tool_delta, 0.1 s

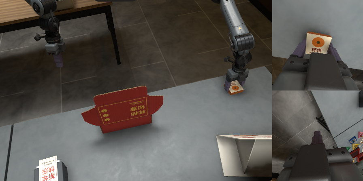R -438 770 810, -4 96 -27, -12 -28 -95, 0. L 455 993 796, 3 99 -10, -96 0 -27, 72. Base. Camera 1861, -6 78 63, 100 8 0

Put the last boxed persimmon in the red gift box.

R500500500500500500501 L502503479500500500492 B500500500
